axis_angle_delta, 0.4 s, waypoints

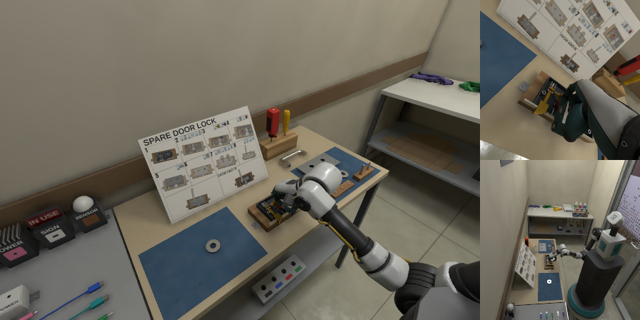R 514 -244 850, 0 0 -100, 96 -26 0, 8, tips 18 30 107, 19 62 108, 7 45 63, -11 43 56, -22 42 51. Base. Camera 288 238 1452, 51 -60 -61, -77 -63 -3

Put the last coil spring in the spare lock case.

position: 0.1 0.0 -0.8; gripper: 0.0; thumb: 0.0 0.5 -0.3; index: 0.1 -0.8 -0.4; ring: 0.0 0.0 0.0; little: 0.1 -0.1 0.0
base: 0.0 0.0 0.0
